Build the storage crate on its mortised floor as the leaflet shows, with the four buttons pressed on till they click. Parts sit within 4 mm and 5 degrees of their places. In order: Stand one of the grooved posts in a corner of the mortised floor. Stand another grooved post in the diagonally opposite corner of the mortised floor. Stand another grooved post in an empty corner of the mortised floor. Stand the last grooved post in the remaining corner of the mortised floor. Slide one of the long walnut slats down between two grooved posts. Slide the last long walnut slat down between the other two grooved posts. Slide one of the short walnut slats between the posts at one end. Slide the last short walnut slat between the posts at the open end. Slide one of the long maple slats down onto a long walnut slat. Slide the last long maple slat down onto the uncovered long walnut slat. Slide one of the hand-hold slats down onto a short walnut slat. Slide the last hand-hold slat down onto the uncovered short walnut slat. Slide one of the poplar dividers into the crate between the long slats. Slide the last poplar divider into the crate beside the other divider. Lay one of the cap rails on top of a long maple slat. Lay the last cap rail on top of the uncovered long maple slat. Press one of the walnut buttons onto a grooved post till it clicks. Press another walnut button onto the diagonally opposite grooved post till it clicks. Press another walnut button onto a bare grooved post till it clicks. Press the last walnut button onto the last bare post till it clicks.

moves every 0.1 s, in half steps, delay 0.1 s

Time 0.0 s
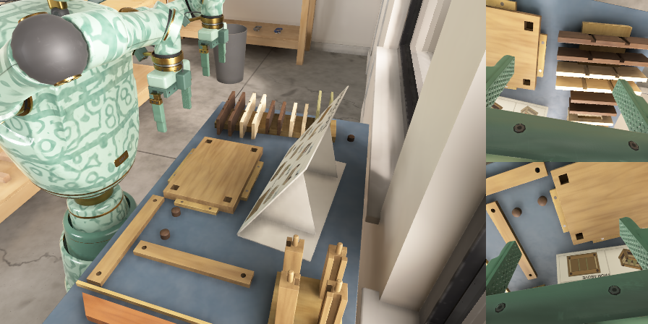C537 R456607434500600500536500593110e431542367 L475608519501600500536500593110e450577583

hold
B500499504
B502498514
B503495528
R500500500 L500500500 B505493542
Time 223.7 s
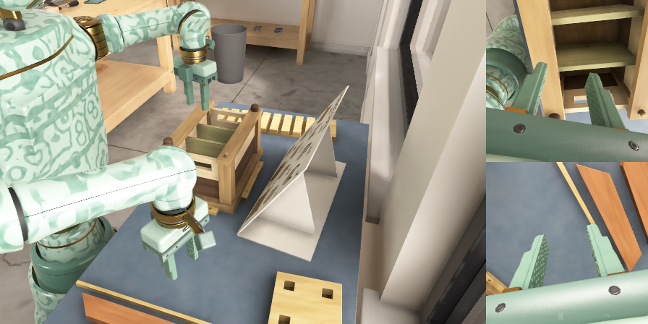C537 R471635348500600500443500418045e418565303 L466613461501600499582499443044e451573531

B501476522
B501483515
B501491509
hold
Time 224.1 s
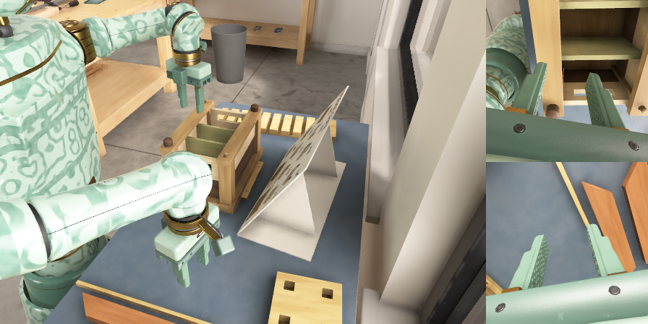C537 R475635345500600500448500415045e423565299 L463612458501600499585499447044e446573528

hold
hold
hold
hold
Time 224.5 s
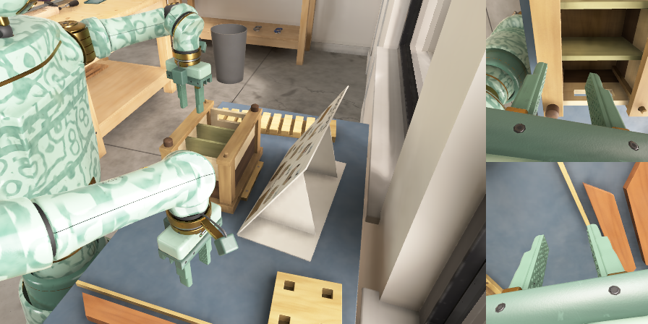C537 R476635345500600500448500414045e424565298 L463613459501600499585499448044e446573528

hold
hold
L495500485500510500490
L494502470499522502500
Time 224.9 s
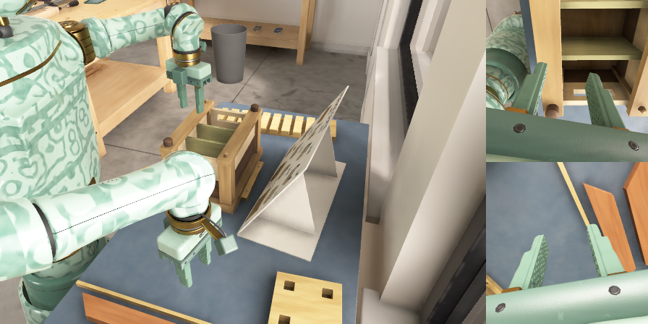C537 R476635345500600500448500414045e424565298 L463613459501600499585499447044e446573527

L492506447496542502500
L492508432494560506500
L491512427494570506500
L491514430496572507500
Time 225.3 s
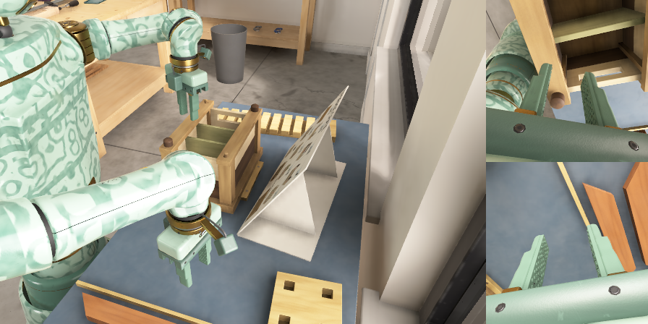C537 R476635345500600500448500414045e424565298 L462614449498600497567500426034e451576519

L491516434496574507500e529542431
L489518437497576508500e524544427
L487522443497574508500e519532431
L486526448499572509500e515516438
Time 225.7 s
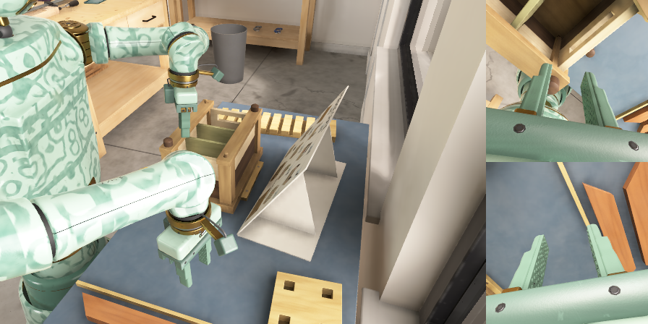C537 R476635345500600500448500414045e424565298 L460617435491600498520500402034e458584505

L485532454500574507500e513510441
L483536457500576507500e510516442
L481542463503574507500e506520444
L482548469503574507500e503520449
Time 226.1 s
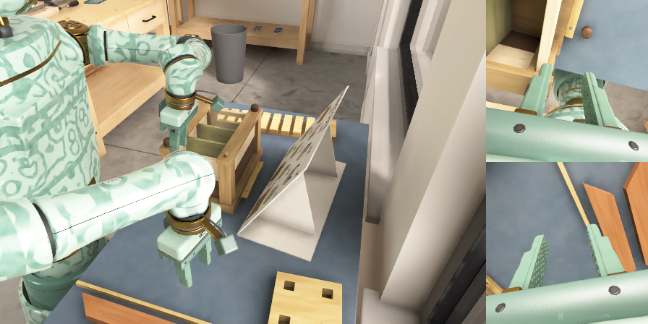C537 R476635345500600500448500414045e424565298 L457625424485599506460500408034e461588489

L484552477504574505500e499522454
L483558482506574506500e498526460
L484564487506572506500e494536462
L488568490505568503500e492538468
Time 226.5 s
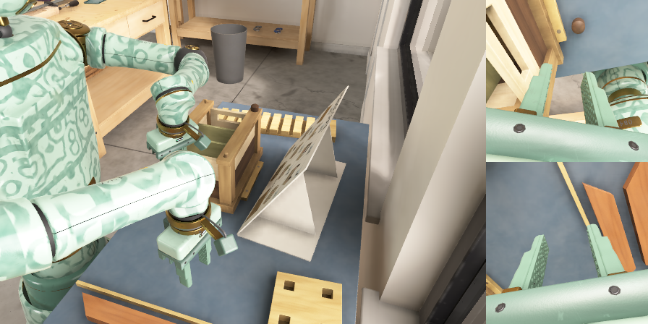C537 R476635345500600500448500414045e424565298 L454635419487598516423500436034e461591482

L490564493503560502500e489542473
L492556497504548501500e488536482
L494542498503528499500e492526490
L496528499500512500500e497514498
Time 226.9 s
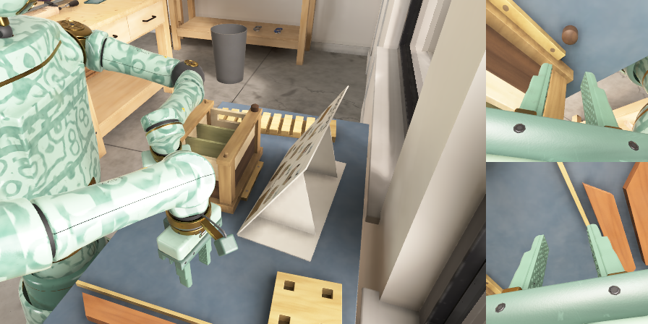C537 R476635345500600500448500414045e424565298 L452648418493597525403500474034e459599476

L497512501
hold
hold
L500498500
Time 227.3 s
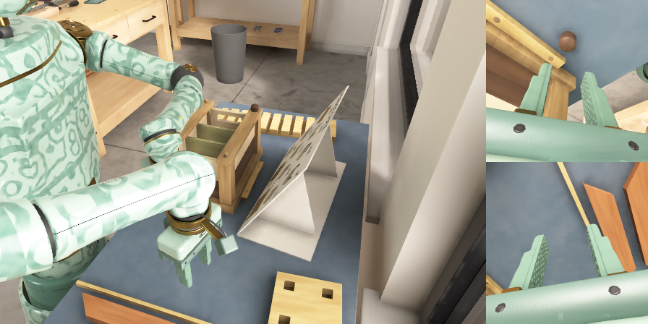C537 R476635345500600500448500414045e424565298 L452652418495597525402500479034e458601476

hold
hold
Le504484498
Le511458498
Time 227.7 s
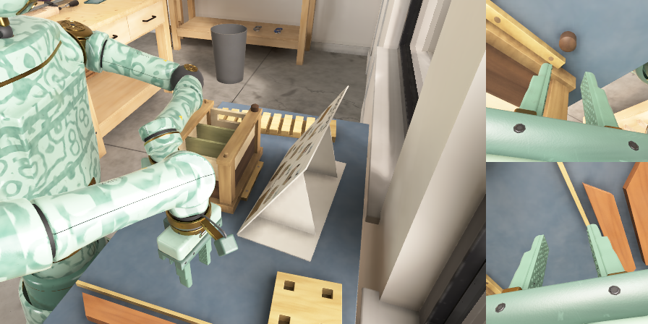C537 R476635345500600500448500414045e424565298 L452652417494597525402500479034e458601476

L500500500e515436495
Le515426491
L502498501500500500500e512420489
L501498503e507420483
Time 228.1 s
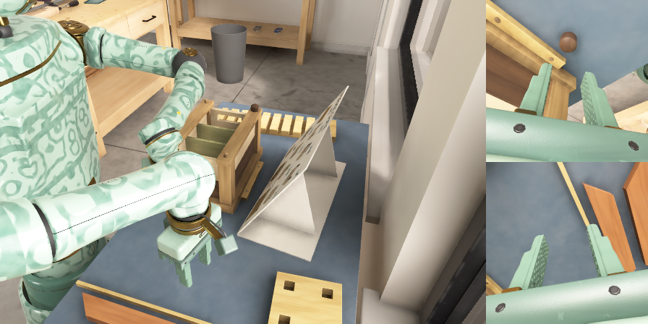C537 R476635345499600500448500414045e424565298 L452652417495597525402500479034e462586474

Le502418479
L499498502e497416476
Le494436480
L502498501
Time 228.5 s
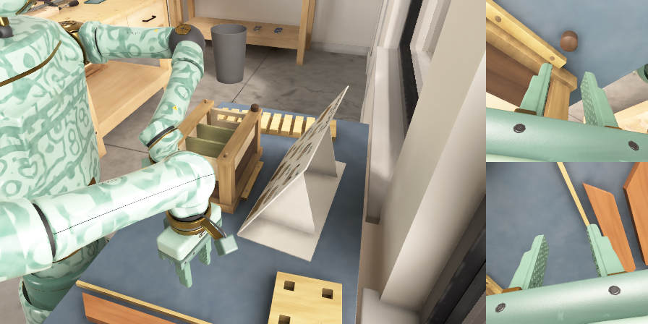C537 R476635345500600500448500414045e424565298 L452652417495597525402500479034e461570469

hold
hold
hold
L499510497
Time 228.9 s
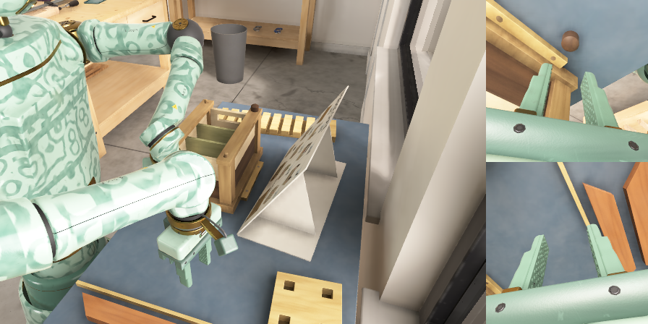C537 R476635345500600500448500414045e424565298 L452652418495597525402500479034e461569469

L499526494
L499546494
L501556496
L499552497498500499500
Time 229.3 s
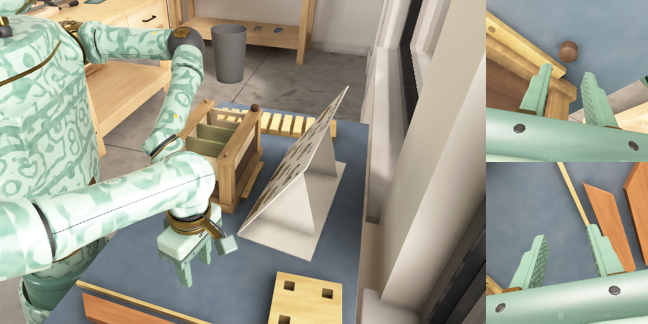C537 R476635345500600500448500414045e424565298 L452661416494597525402500479034e461576467

L501538498
L500528500
L499520502
hold
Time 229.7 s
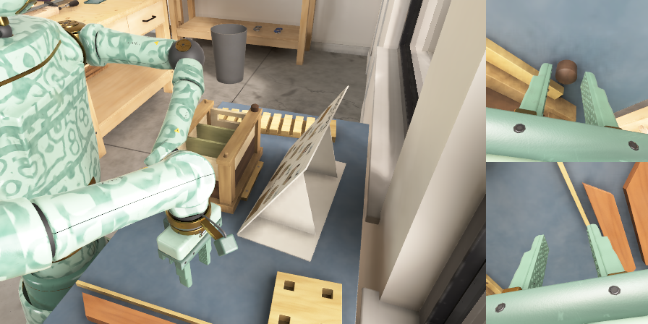C537 R476635345500600500448500414045e424565298 L452668416495597525402500479034e461581467

hold
L498500499
hold
L500500500500500500466
hold
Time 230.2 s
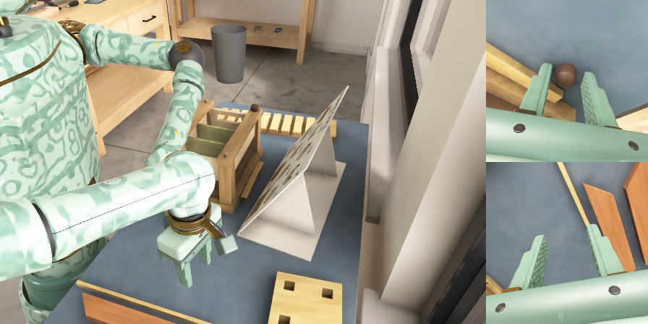C537 R476635345500600500448500414045e424565298 L452668416495597525402500479034e461582467

hold
hold
L497496501
L497482501
L500466500
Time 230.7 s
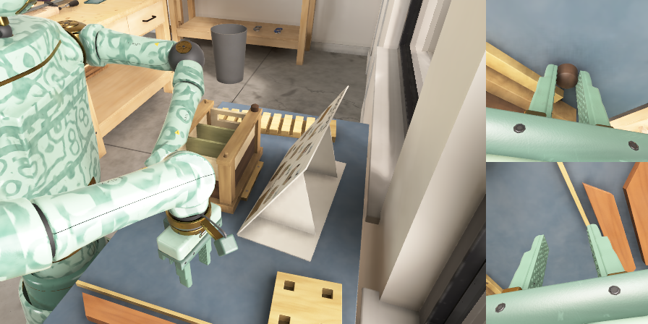C537 R476635345500600500448500414045e424565298 L452668416495597525402500479023e461582467

L500448500
L502434501e501446503
L503412502e497428508
L508396506
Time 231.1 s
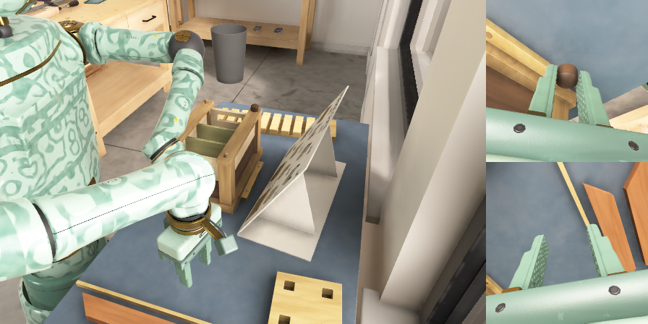C537 R476635345500600500448500414045e424565298 L453658416495597524402500479023e461574468

L514388514502498501500
L522390524502494501500
L530398541502482501500
L532408557502470501500
